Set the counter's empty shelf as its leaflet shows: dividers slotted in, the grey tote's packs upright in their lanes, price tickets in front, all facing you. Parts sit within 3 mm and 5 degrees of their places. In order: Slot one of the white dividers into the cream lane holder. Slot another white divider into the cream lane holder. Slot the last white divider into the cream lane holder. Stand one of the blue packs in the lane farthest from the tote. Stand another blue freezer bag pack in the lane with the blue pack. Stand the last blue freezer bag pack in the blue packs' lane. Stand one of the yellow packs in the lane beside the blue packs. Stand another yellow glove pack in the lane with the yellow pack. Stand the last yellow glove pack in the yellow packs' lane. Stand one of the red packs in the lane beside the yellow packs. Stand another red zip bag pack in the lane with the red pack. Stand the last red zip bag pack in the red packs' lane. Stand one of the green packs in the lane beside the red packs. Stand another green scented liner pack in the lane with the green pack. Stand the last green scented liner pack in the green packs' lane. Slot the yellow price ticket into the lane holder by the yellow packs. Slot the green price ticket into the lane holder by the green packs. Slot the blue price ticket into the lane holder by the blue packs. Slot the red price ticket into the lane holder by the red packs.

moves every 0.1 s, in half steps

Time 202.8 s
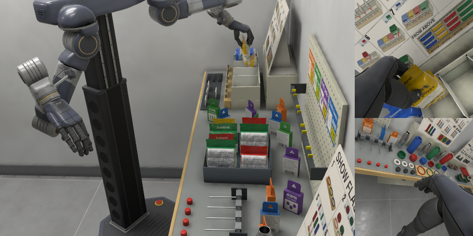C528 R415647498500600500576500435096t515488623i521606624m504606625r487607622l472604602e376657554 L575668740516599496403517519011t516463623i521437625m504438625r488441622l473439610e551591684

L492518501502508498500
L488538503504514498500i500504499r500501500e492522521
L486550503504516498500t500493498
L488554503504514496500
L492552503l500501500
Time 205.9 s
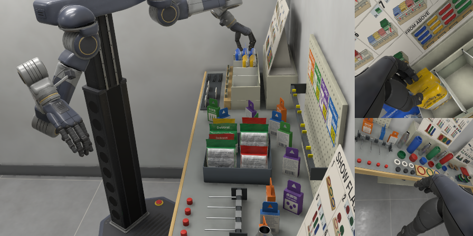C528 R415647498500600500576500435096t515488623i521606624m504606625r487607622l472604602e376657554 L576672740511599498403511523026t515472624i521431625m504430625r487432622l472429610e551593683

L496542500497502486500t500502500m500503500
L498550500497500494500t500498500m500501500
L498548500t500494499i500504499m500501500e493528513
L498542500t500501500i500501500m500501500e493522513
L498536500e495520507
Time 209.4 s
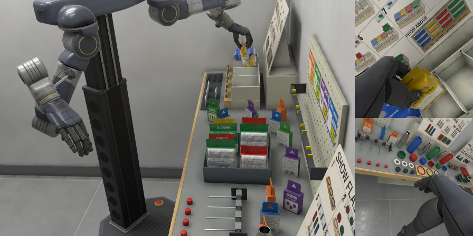C528 R415647498500600500576500435096t515488623i521606624m504606625r487607622l472604602e376657554 L574672741517599497405517528008t516464624i521441625m504441624r487444622l472443610e549594687

L488554503504512502500
L492552503
L498546500
L498536500
L498528500500500498500
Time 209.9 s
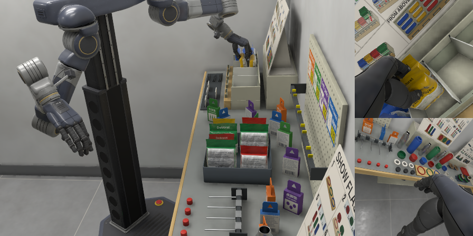C528 R415647498500600500576500435096t515488623i521606624m504606625r487607622l472604602e376657554 L573685741516599498407516533008t516464624i521441625m504441624r487444622l472443610e547603690

L500514500499496494500t500494498i500503498m500501500r500499500l500498500
L498504500497492490500t500501500i500499500m500497501r500495500l500494500e497496506
L498498498497488486500t499509501i500492500m500493501r500489499l499489500
L498498498497488484500t499506500i500495500m500496500r500492499l500492500
L500498500497492490500t499512500i500489500m500491500r500491500l500490500
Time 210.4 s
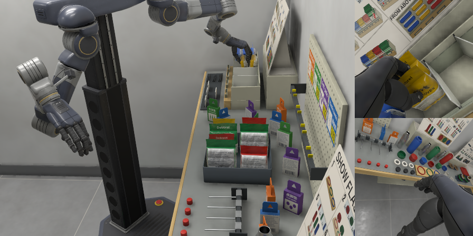C528 R415647498500600500576500435096t515488623i521606624m504606625r487607622l472604602e376657554 L574688741526597497407526525020t515471624i521435625m504435625r487435621l472434610e546604692

L498496500498496496500t500508500i500493500m500494500r500493500l501493499
L500478500500498502500t500505500i500495500
L500458500501500508500
L500446498501500512500l500499500e514458477
L502444498502500516500e514456477
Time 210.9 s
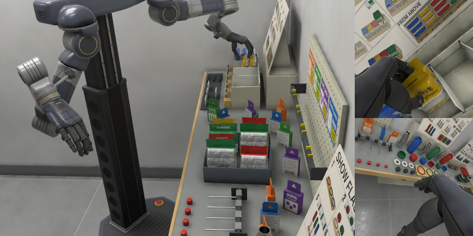C528 R415647498500600500576500435096t515488623i521606624m504606625r487607622l472604602e376657554 L574682741523597497406523523034t515478624i521429625m504429625r487429621l473427609e548598689

L506446499502500522500
L508452499502500526500
L508460499504500524500
L506470499504500518500
L502482500501500510500
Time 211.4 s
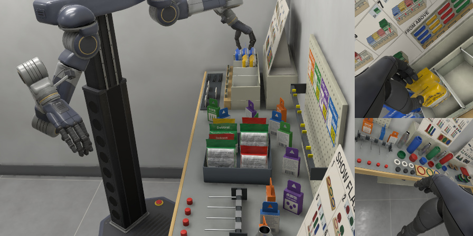C528 R415647498500600500576500435096t515488623i521606624m504606625r487607622l472604602e376657554 L575670741503600500403503524034t515478624i521429625m504429625r487428621l472427609e552592681

hold
hold
hold
hold
L495500472500508500500t500499500i500501500e504490484
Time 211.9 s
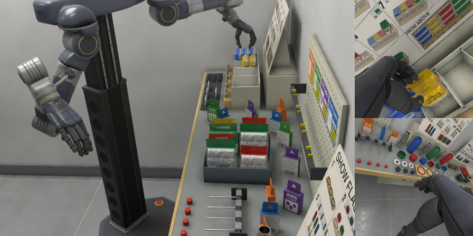C528 R415647498500600500576500435096t515488623i521606624m504606625r487607622l472604602e376657554 L576668741500600500403500524034t515478624i521429625m504429625r487428621l472427609e552591680

L493500442500516500500r500501500
L492500418500524500500t501495499i500503499m500502499
L491500402500528500500t501500500i499500500m500501500l500501500e514492432
L490500396500530500500t500496500i500502500m500501500r500501500e510484431
L490500396500532500500t500501501i500500501
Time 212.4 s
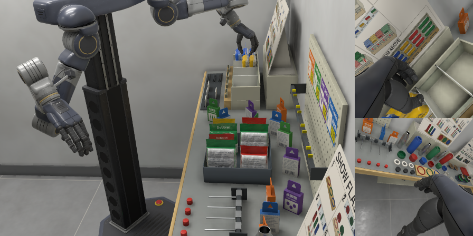C528 R415647498500600500576500435096t515488623i521606624m504606625r487607622l472604602e376657554 L574669718500600501411500545030t515475624i521430625m504430625r487430621l472427609e555588664

L490502396498532500500t500497500i500501500m500501500l500501500
L490500398498530500500t500501500m500500501r500501500l500501500e499494424
L490502398498530500500m500501500l500501500e493486426
L490502396500530500500t499500500r500501500l500501500e488488421
L490500396500530502500i500501500l500501500e482490419
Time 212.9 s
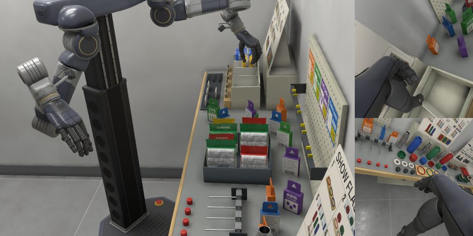C528 R415647498500600500576500435096t515488623i521606624m504606625r487607622l472604602e376657554 L572669688501600501428500569028t515475624i521431625m504431625r487431621l472429609e554586643

L490500398498532502500t500499500i501500500r500501500l500501500e479490424
L488502399498532500500t501496500i500502500m500502500e475492426
L486500399500530500500t501500500i500499500m499500500r500501500l500501500e466490421
L480502399500530500500t500496500i500502500m500501500e460488421
L476502398498530500500t500502500i500501500e457490426
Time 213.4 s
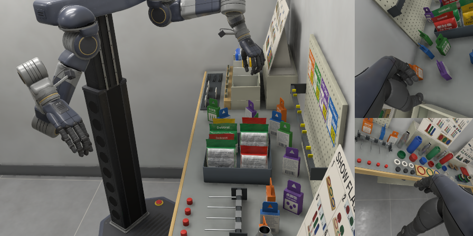C528 R415647498500600500576500435096t515488623i521606624m504606625r487607622l472604602e376657554 L568670659500600501452499588025t515472624i521432625m504432625r487432621l472430609e545583620

L474502400500530502500i500501500e451490428
L473504402500530502500t500502500e448488435
L469504403500530500500e442488437
L465502403502530500500e434488438
L461502405502530500500e430486442
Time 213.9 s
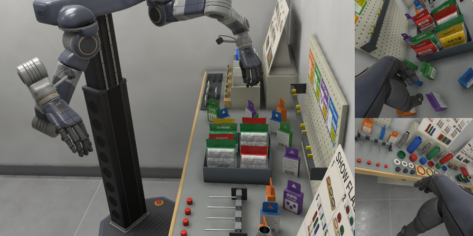C528 R415647498500600500576500435096t515488623i521606624m504606625r487607622l472604602e376657554 L560671631500600502480498598026t515473624i521433625m504433625r487432621l472430609e529579601

L459504405500530500500e429488448
L457504408500530502500e427488455
L457504408502530502500e426490461
L457502408502528500500e425488467
L459502411502528500500e429488475
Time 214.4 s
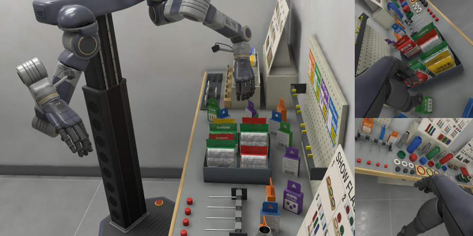C528 R414647498500600500576500435096t515488623i521606624m504606625r487607622l472604602e376657555 L548672604500600504508496600026t515473624i521433625m504433625r487432621l472430609e508576589

L465502429500524500500e446494483
L475502450500516500500e463496489
L488500475500508500500
L497500494
hold
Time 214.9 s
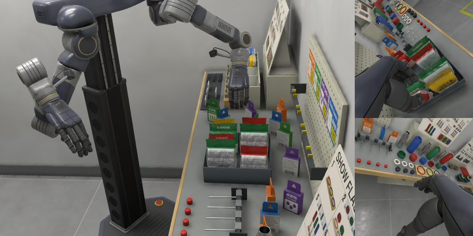C528 R414647498500600500576500435096t515488623i521606624m504606625r487607622l472604602e376657554 L543673592501600505522494597026t515473624i521433625m504433625r487432621l472430609e499575587

hold
hold
hold
L500500504
L503500506
hold
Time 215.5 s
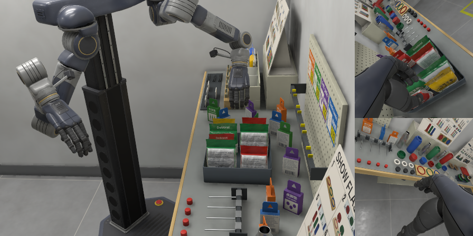C528 R414647498500600500576500435096t515488623i521606624m504606625r487607622l472604602e376657554 L543673592501600505522495597026t515473624i521433625m504433625r487432621l472430609e500575587

hold
hold
Le491518493
Le472550481
Le460576476
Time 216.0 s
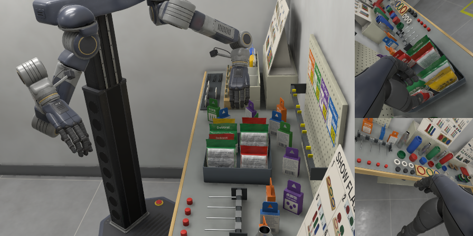C528 R414647498500600500576500435096t515488623i521606624m504606625r487607622l472604602e376657555 L543673592501600505522495598026t515473624i521433625m504433625r487432621l472430609e497580585

Le462582481
Le467586487
L500500504e467590495
Le472590503
Le477590510
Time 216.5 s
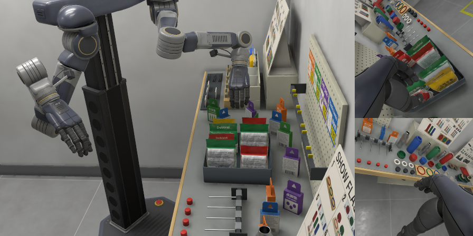C528 R414647498500600500576500435096t515488623i521606624m504606625r487607622l472604602e376657554 L543673592501600505522494597026t515473624i521433625m504433625r487432621l472430609e487604582

Le479590516
Le484586522
Le487582527
Le491582535
Le496578539
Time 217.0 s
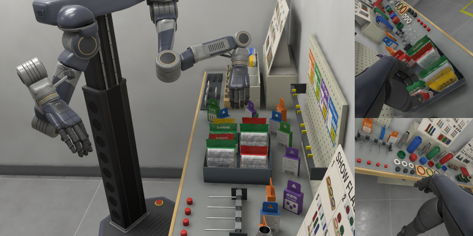C528 R414647498500600500576500435096t515488623i521606624m504606625r487607622l472604602e376657554 L543673592501600506522494597026t515473624i521433625m504433625r487432621l472430609e483628589

Le500570540
Le501548530
hold
hold
L484506500490498501500
